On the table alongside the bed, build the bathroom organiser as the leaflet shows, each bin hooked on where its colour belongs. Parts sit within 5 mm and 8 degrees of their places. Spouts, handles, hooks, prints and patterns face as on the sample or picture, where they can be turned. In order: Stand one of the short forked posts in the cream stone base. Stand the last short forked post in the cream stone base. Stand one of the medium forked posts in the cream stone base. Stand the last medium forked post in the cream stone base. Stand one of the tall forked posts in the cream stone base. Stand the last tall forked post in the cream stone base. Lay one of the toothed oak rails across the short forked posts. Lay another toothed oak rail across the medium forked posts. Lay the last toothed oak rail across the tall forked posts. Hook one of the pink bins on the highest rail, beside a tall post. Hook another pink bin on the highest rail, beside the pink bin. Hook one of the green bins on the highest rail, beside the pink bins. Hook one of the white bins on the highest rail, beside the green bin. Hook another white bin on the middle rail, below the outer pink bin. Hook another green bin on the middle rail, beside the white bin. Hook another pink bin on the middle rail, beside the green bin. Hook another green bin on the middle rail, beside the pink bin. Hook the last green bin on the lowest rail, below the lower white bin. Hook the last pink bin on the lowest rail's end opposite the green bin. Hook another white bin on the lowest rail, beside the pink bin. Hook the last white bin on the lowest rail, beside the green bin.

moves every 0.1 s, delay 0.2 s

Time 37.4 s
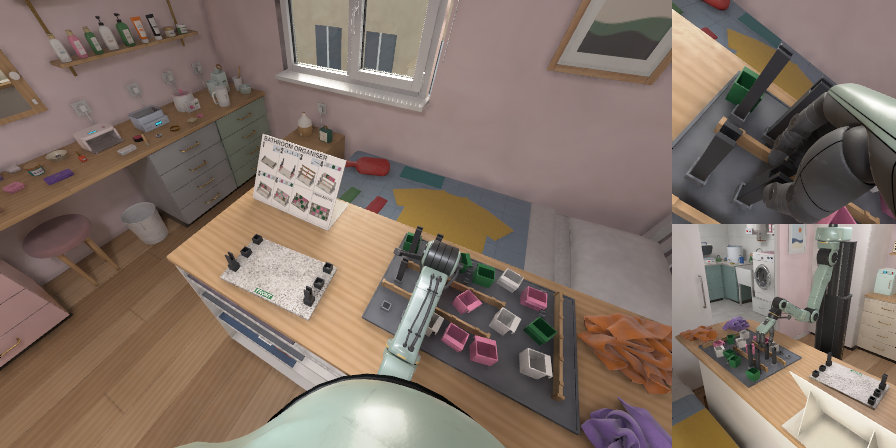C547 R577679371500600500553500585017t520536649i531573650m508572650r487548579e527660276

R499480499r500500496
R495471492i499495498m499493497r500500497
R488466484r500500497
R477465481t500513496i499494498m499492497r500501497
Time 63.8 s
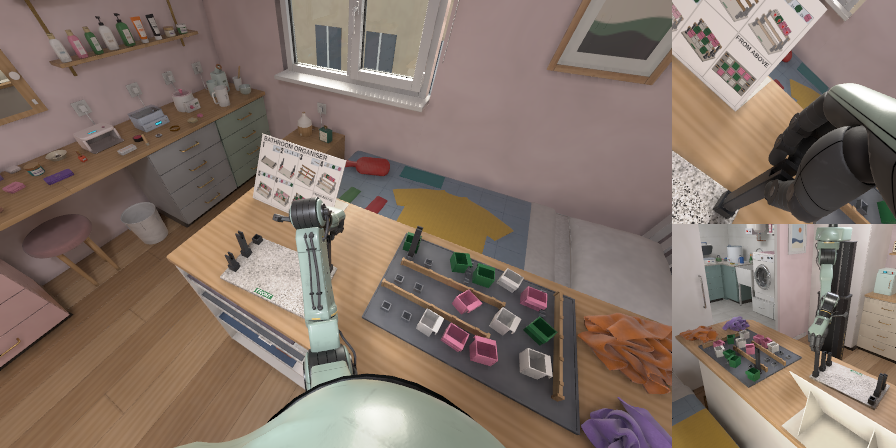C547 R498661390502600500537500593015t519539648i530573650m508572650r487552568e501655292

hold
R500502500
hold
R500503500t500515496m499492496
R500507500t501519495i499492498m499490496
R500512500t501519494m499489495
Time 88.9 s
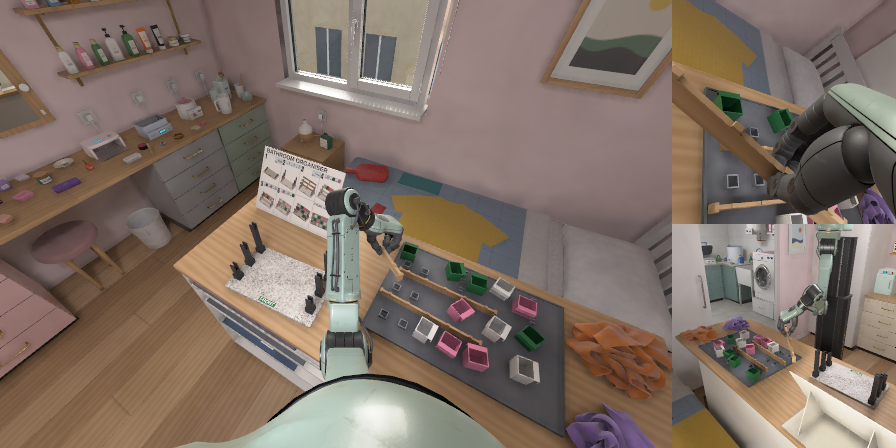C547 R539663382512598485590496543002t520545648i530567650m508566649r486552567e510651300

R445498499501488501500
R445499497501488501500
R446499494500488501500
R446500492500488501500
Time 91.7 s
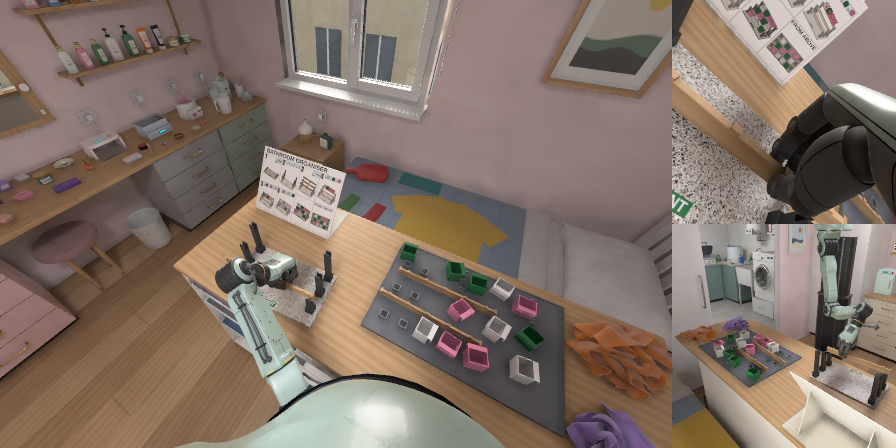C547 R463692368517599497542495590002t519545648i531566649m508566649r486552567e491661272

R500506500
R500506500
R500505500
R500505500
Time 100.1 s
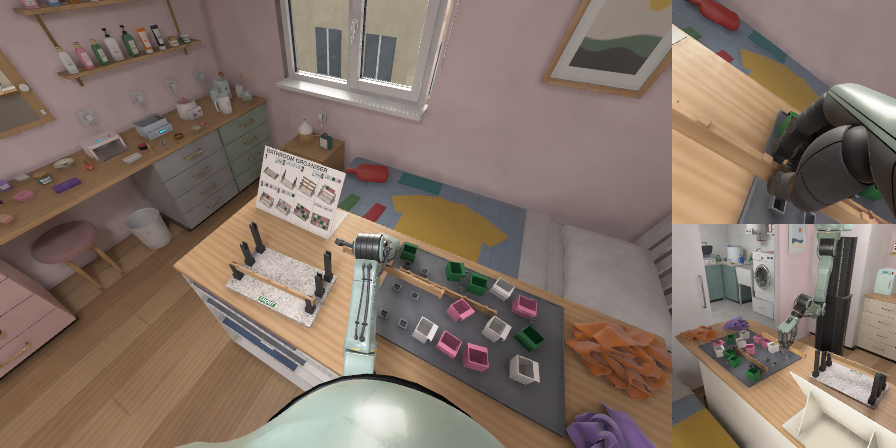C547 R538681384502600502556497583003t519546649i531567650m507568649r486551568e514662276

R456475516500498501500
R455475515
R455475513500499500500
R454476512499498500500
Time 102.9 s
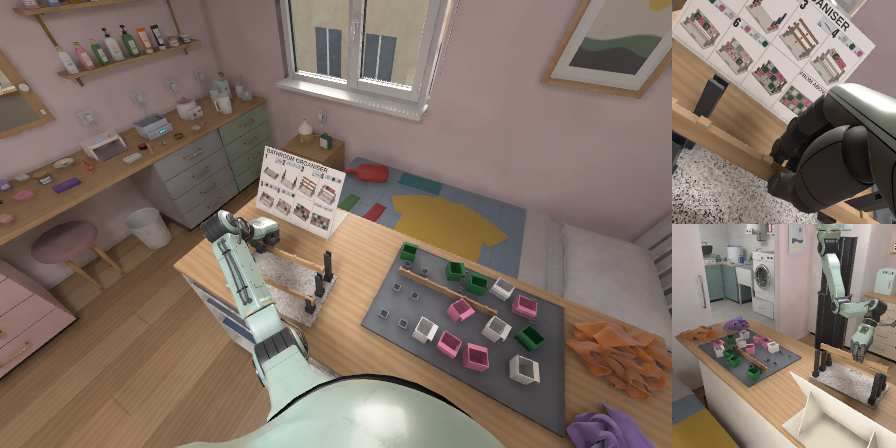C547 R445678396502600502549497587002t519546648i531566650m507568649r486552567e477646297

R499507499
R500507499501500499500
R500507499501500499500
R500506499
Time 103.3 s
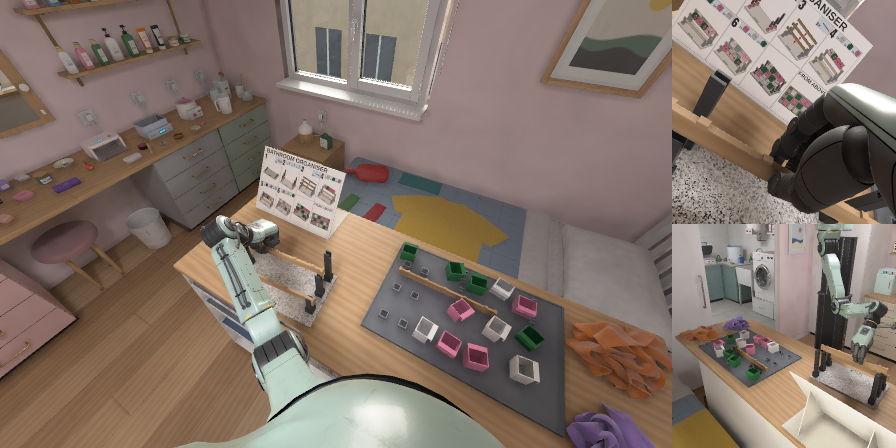C547 R445681396504600505549494587002t519546648i531566650m507568649r486552567e477647295

R500506500
R500506500
R500506500
R500506500
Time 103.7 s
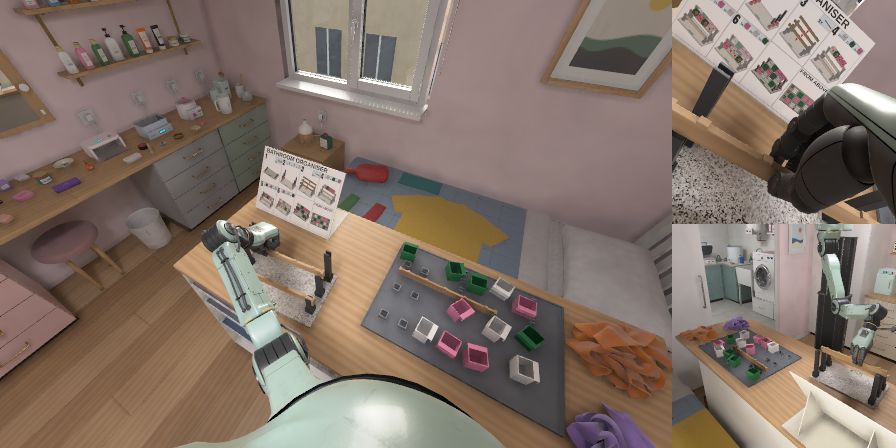C547 R445684396505600505549493587002t519546648i531566650m507568649r486552567e477648294

hold
hold
hold
R500505500
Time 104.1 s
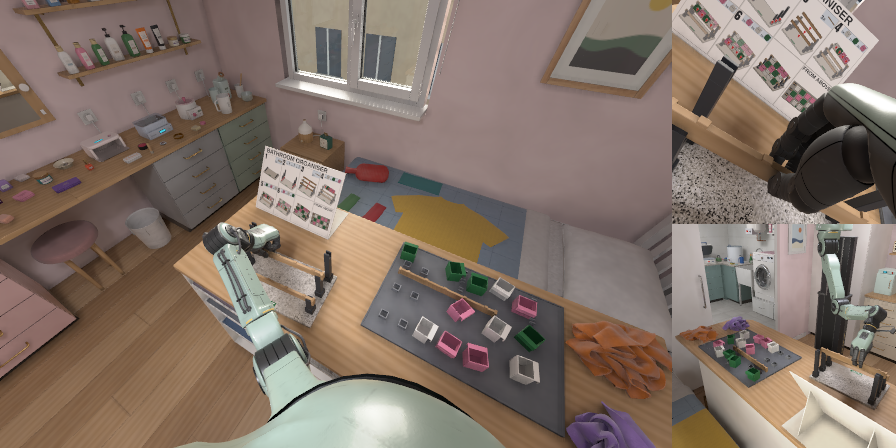C547 R445686396504600505549493587002t519546648i531566650m507568649r486552567e477648294

R500510500
R500511500
R500509500
R500504500
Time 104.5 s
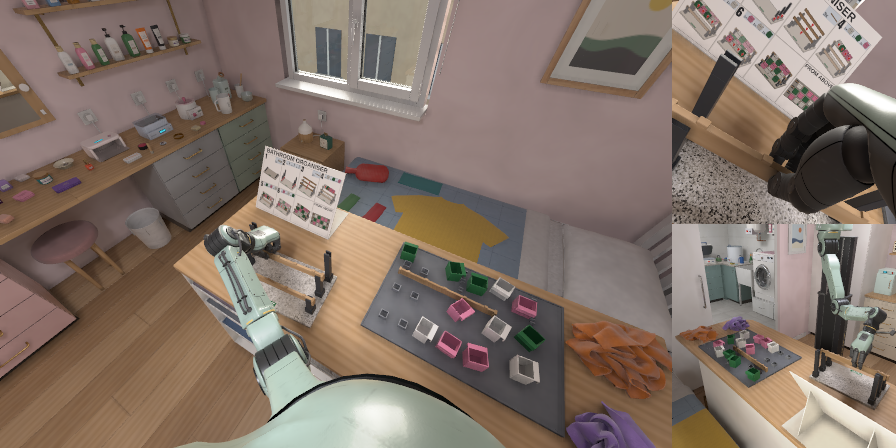C547 R445689396504600505549493587002t519546648i531566650m507568649r486552567e478648294

R501501499
hold
R500501500
hold
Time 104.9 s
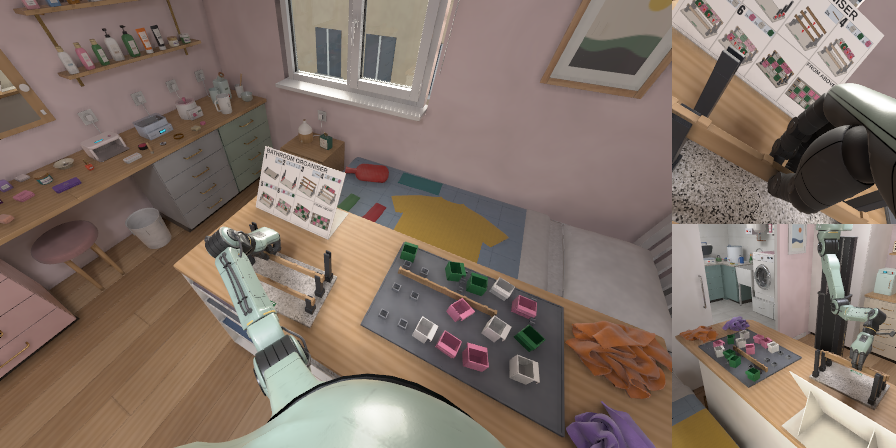C547 R445690396504600506549493587002t519546648i531566650m507568649r486552567e478649294

hold
Rt501510497i499494498m500495498
Rt499500500i500499500m500499500
Rt500499500i500501500m500501500
hold
Rt500500499i500501500m500501500
Rt500499500i500501500m500501500
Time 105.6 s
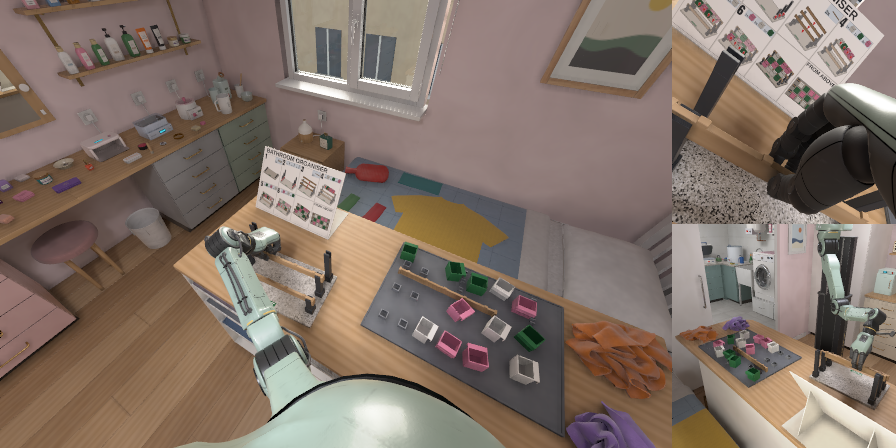C547 R445690396504600505549493587005t518544649i531567650m507569650r486552567e478649294

Rt500495500i500505500m500505500r500500501
Rt501494500i499507499m500506500r500498505
Rt501496500i500505500m500504500r500497508
Ri500502500r500497508
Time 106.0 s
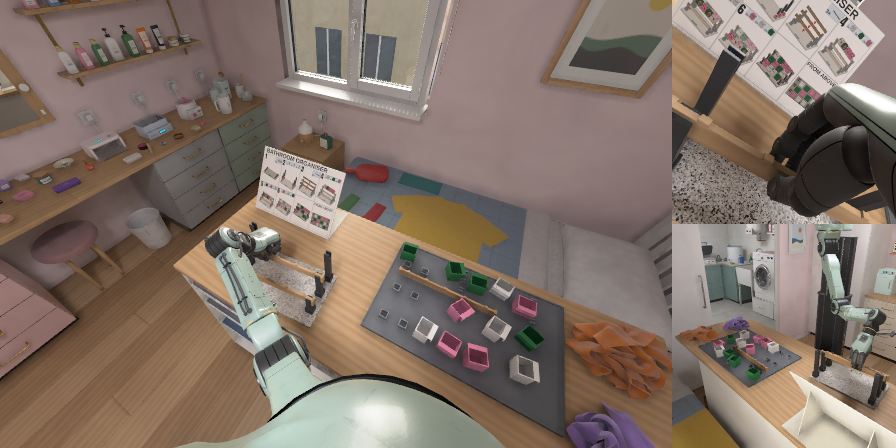C547 R445690396504600505549493587009t518542649i531569650m507571650r486552568e478649293

R500494500m501498500r500499506
R501485500i500499500r500500504
R503474501
R509464504r500500502
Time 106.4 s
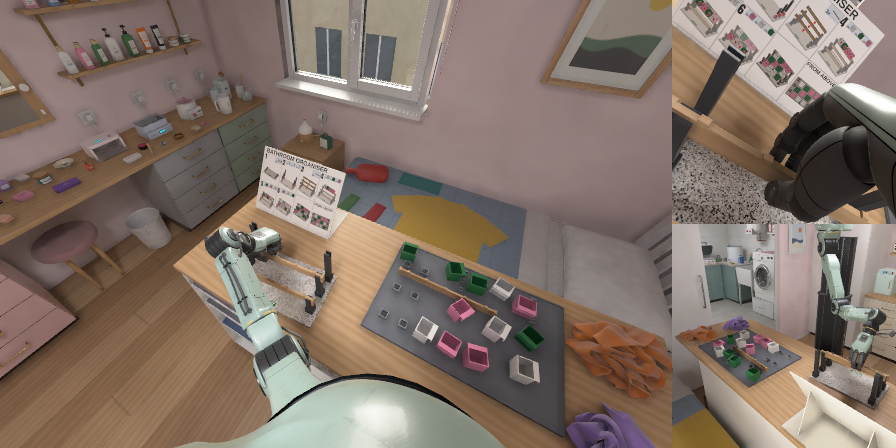C547 R445689396505600505549493587018t519538648i531574650m508575650r487548577e478649293

R521466508
R536479513500501501500
R548492516
R552499516499501500500
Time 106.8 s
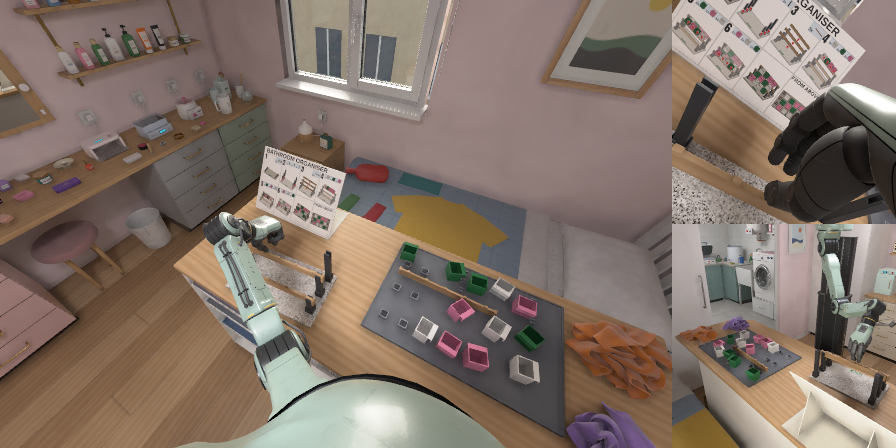C547 R449676398504600506549493587017t519538649i531574650m508574650r487548580e479647296

R552503514
R551505512500501500500
R552506509
R553507507
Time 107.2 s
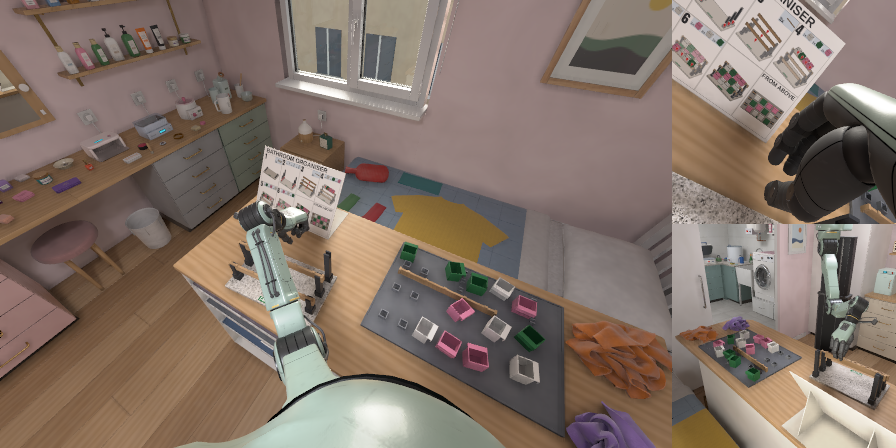C547 R471674404503600504550494586016t519538649i531574650m508574650r487548580e488649299

R553508506500501500500
R553509504
R552510502500501500500
R552509500
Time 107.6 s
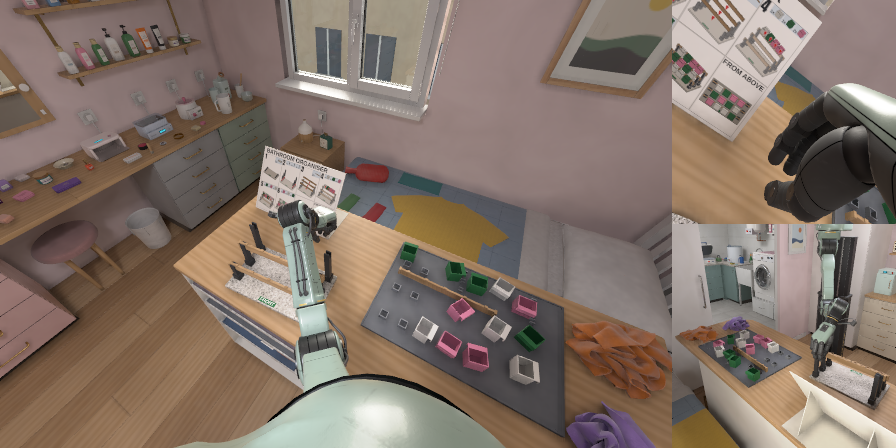C547 R494677408503600504551495586016t519538649i531574650m508574650r487548580e498651298

R552509498500501500500
R552510496
R552510495500501500500
R552510493
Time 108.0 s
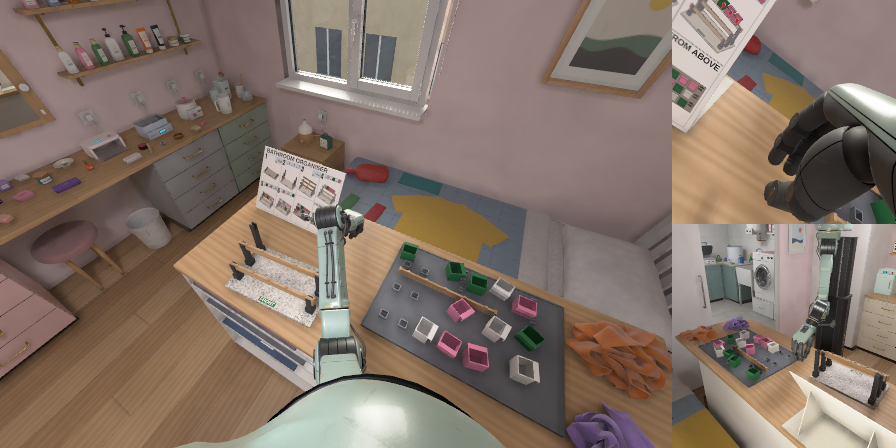C547 R517682408502600504552496585016t519538649i531574650m508574650r487548580e508653296

R551510491500501499500
R551510489
R550511487500501500500
R550511485
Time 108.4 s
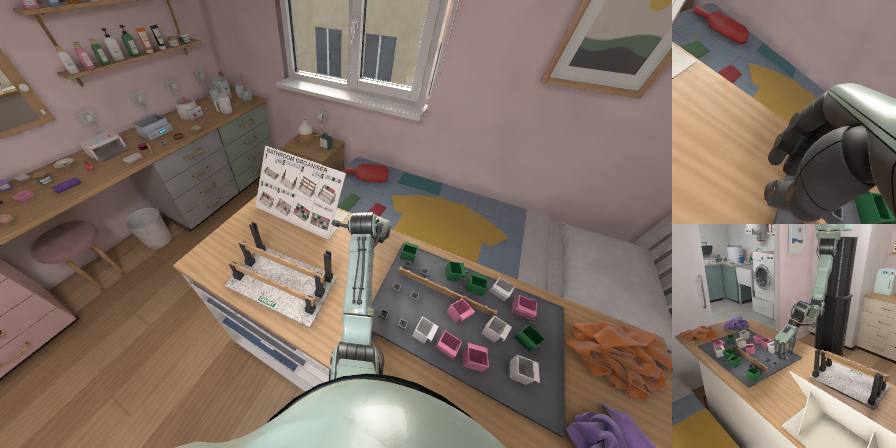C547 R540686405502600503553496584016t519538649i531574650m508574650r487548580e516654293

R549511484500501500500
R549511482
R548511480500501500500
R547511479
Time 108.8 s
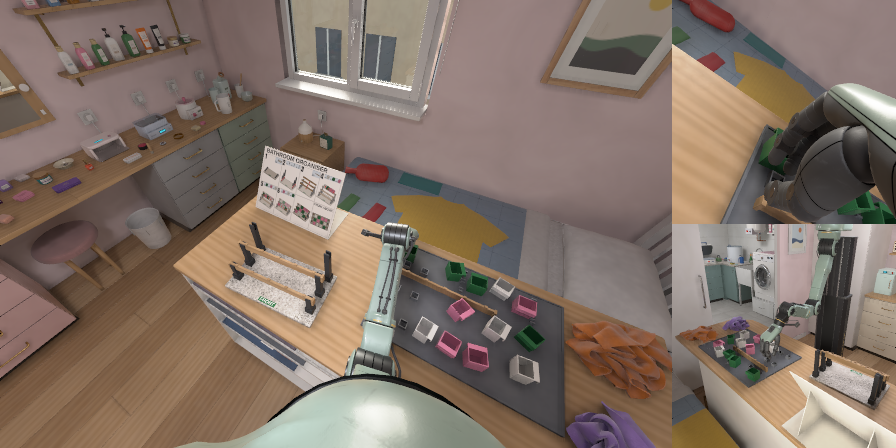C547 R562691399502600503554496584016t519538649i531574650m508574650r487548580e524655290

R547512477499501500500
R545512476499502500500
R544512475
R542513473
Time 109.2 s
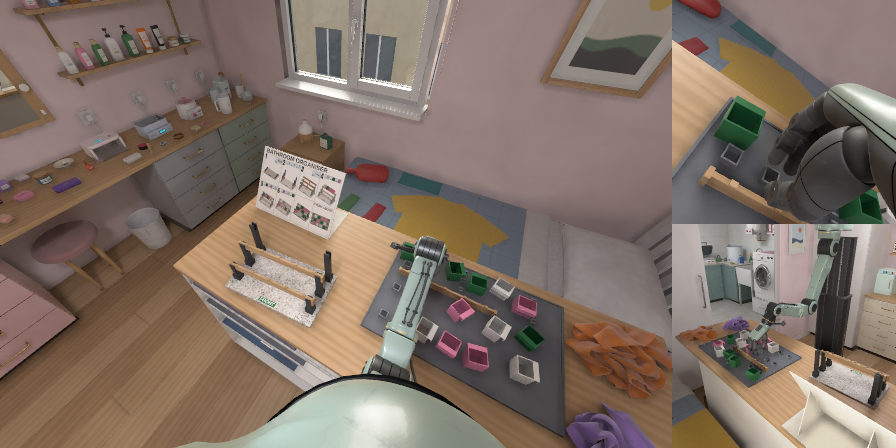C547 R584696389501600502555497583016t519538649i531574650m508574650r487548580e531656285

R535513476
R524513483
R513510491
hold
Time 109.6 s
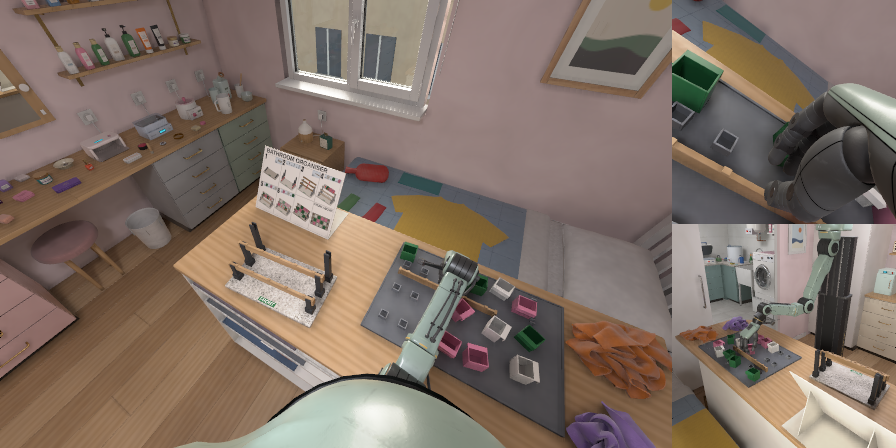C547 R602702378501600502556498583016t519538649i531574650m508574650r487548580e537656281

R500500500
R499499500500501500500
R500500500
hold
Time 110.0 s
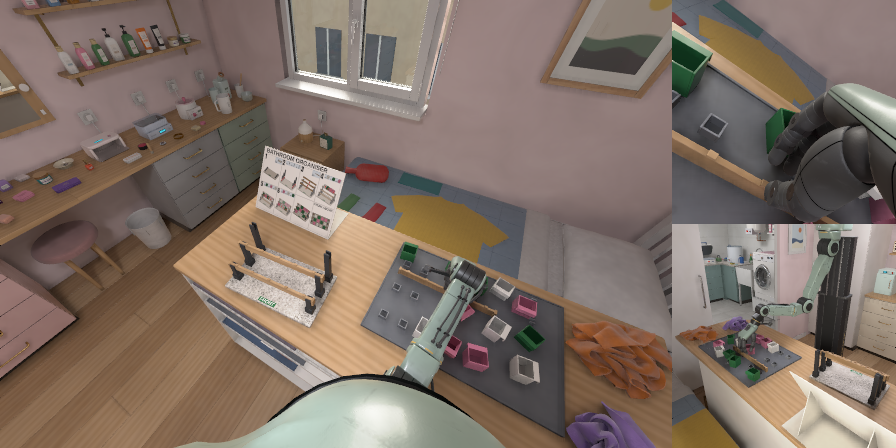C547 R605705376501600502556497583016t519538649i531574650m508574650r487548580e538656280

R496498503
R489495507
R480495512
R471497517
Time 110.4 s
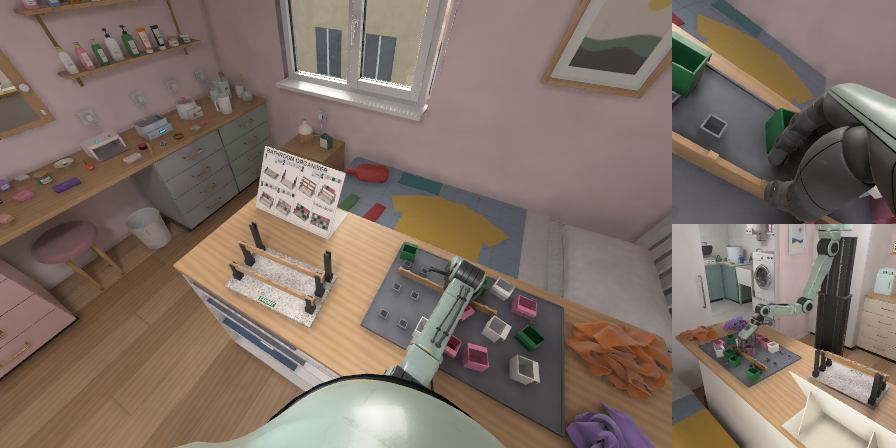C547 R604704376501600502557498582016t519538649i531574650m508574650r487548580e537656280

R464499521
R462499523
R463500523
R465501521
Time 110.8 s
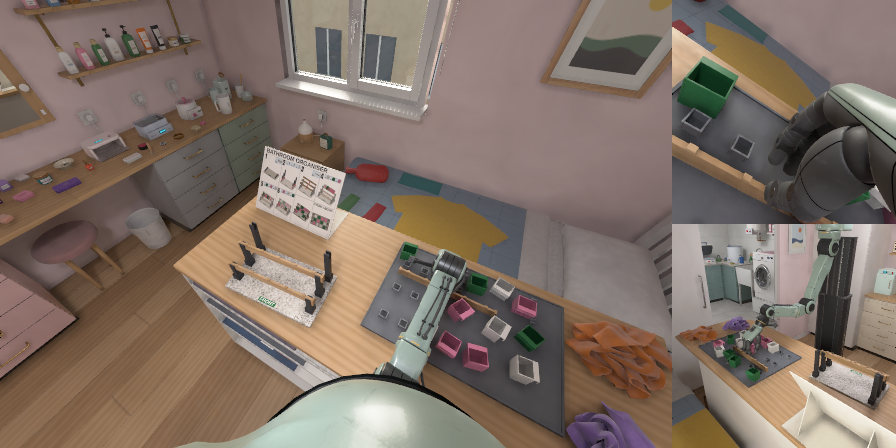C547 R593703384501600502557498582016t519538649i531574650m508574650r487548580e533657282

R472503517500500500500
R481505512
R490505506
R496502502
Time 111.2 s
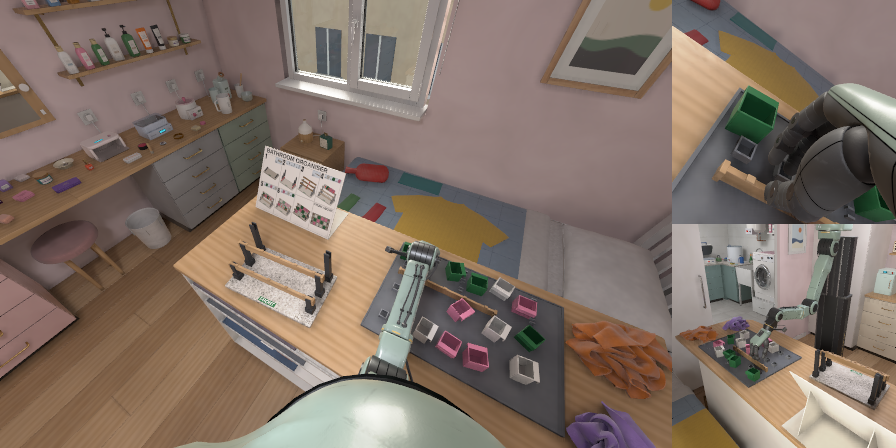C547 R578703393502600502557498582016t519538649i531574650m508574650r487548580e528656286

hold
hold
hold
R508497496
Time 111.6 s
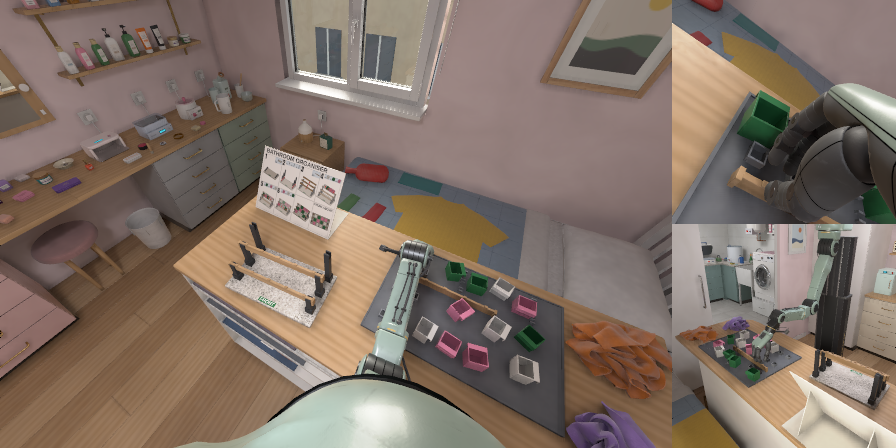C547 R575705394501600502557498582016t519538649i531574650m508574650r487548580e527656287

R516494490
R526495484
R533498480
R537499478
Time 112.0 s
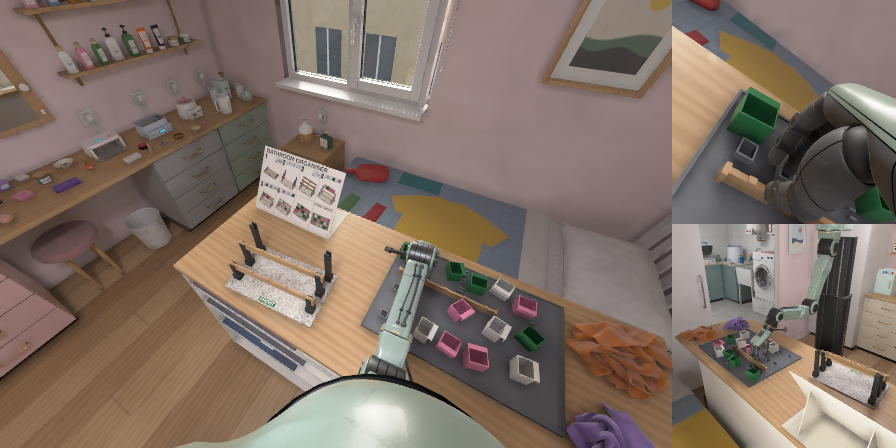C547 R580703391501600502557498582016t519538649i531574650m508574650r487548580e529656286

R538500477
R536501478
R532502481
R524503486
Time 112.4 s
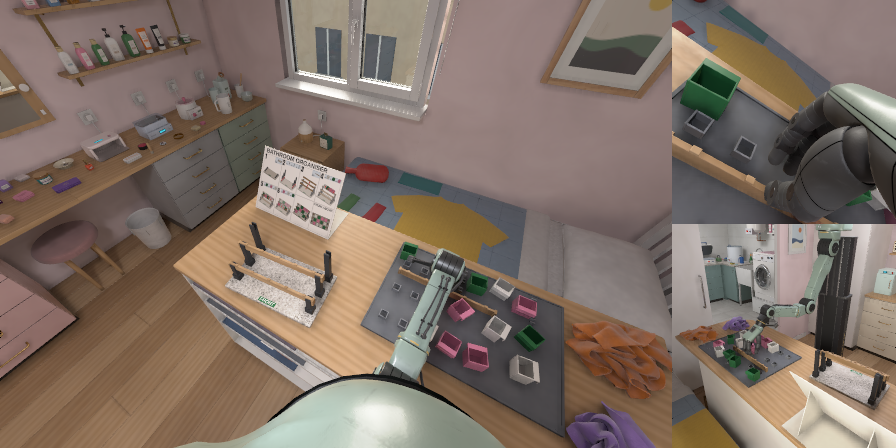C547 R596703382501600502557498582016t519538649i531574650m508574650r487548580e534657282

R515505491
R506504496
hold
hold
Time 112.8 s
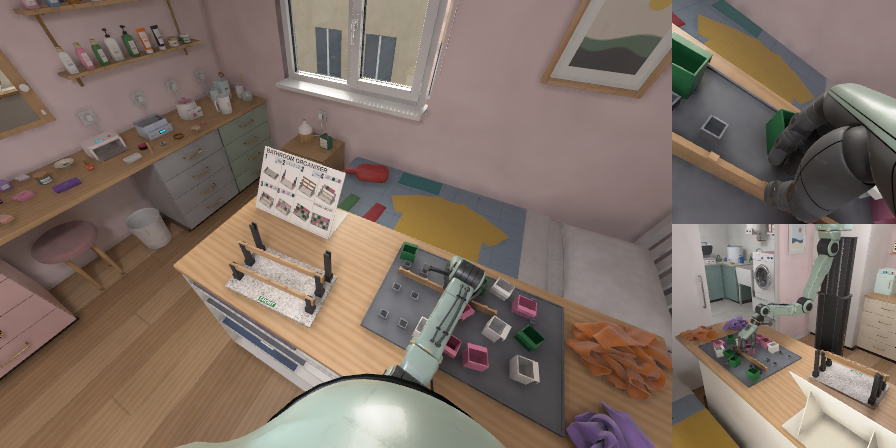C547 R605705376501600502557498582016t519538649i531574650m508574650r487548580e538656280

R500500500
hold
R500505500
R500514500
R499520500
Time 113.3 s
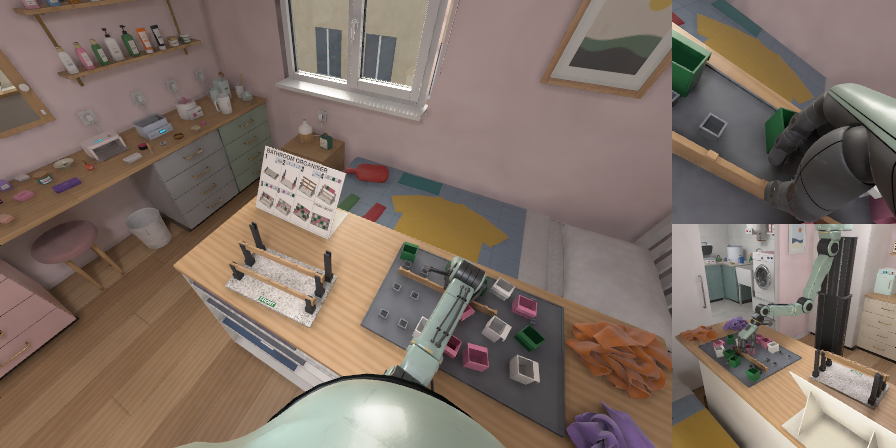C547 R605705376501600502557498582016t519538649i531574650m508574650r487548580e538656280

R500520500
R500516500t500503500i500496500m500497500
R500512499t500504500i500495500m500495500
R500508499t500504500i500495500
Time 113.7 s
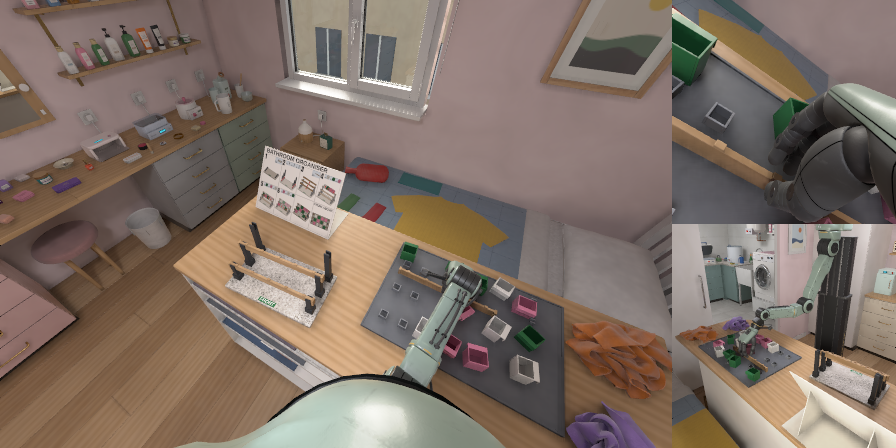C547 R605712376501600502557498582016t519538649i531574650m508574650r487548580e538656280

Rt500504500i500495500m500495500
Rt500504500i500495500m500495500
Rt500499500i500494500m499500500
Rt500503499i499498499m499499499
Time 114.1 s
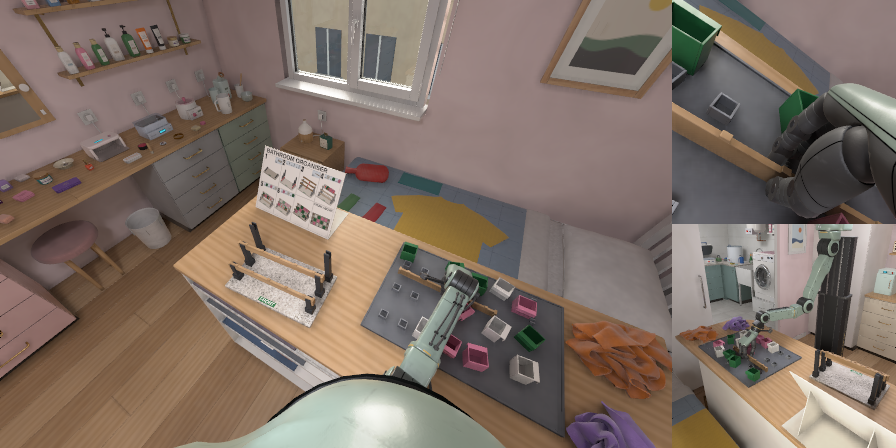C547 R605716376501600502557498582007t519542649i531568650m509569650r487548580e538656280

Rt501510497i499497498m499496498r500500497
Rt502517495i498495497m500493497r500500496
R500495501t502516495
R499484501i498493498m500493497r500500496
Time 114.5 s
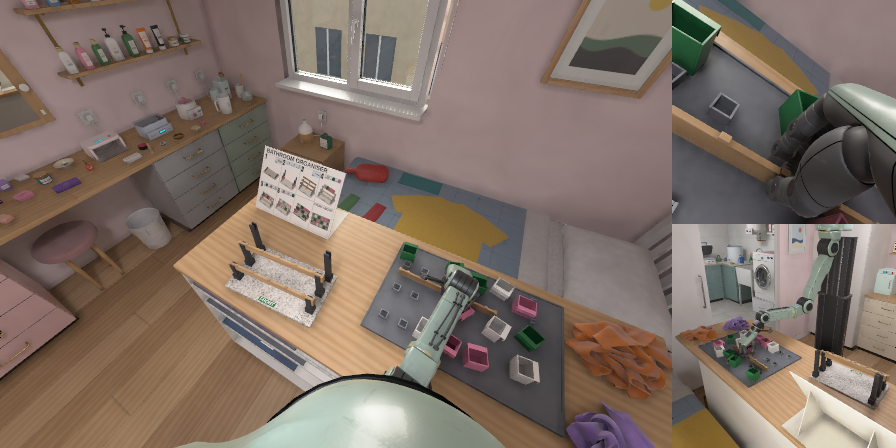C547 R605716376501600502557498582005t519542649i531565650m508567650r487548579e538656280

R495474506500499500500i499492497
R487468515r500500497
R478468525m499493497r500501497
R470473532
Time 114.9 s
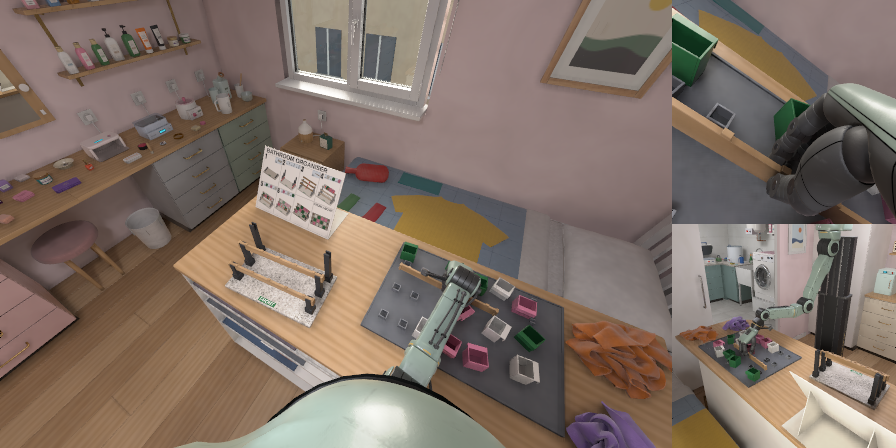C547 R604710377501600502556497583003t520544648i531566650m508567650r487549574e537656280

R465479534499499500500r500501497
R462481534
R460482531500499501500r500501497
R459482529
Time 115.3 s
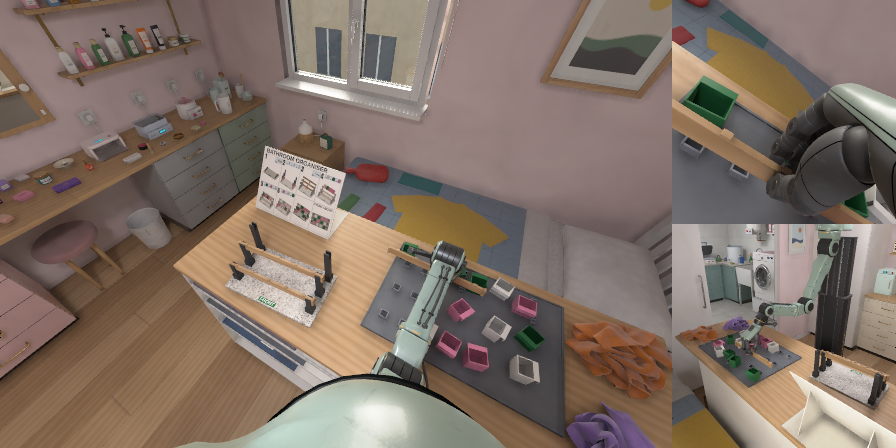C547 R592698390502600502556498583003t520544648i531565650m508567650r487550571e535654288

R457483526500498500500
R455484524r500501499
R454484522
R453484519500499501500
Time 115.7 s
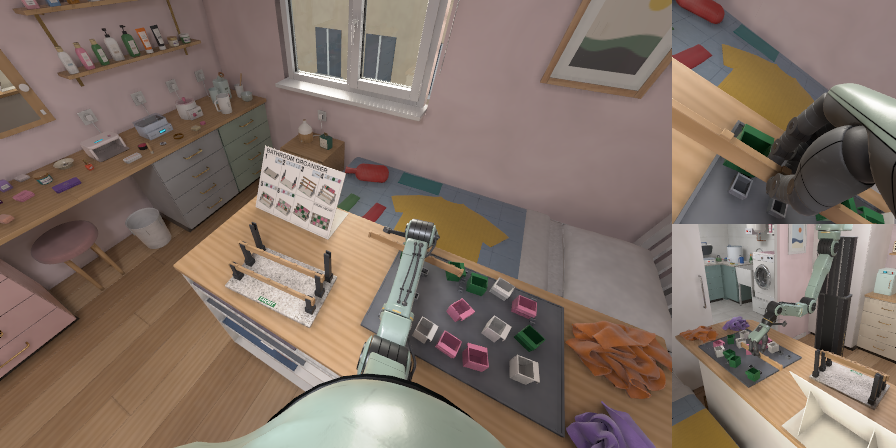C547 R574690403501600501554498584003t520544648i531565650m508567650r486551568e530651296

R452484516
R451484513501499500500
R450484510500498500500
R450484507
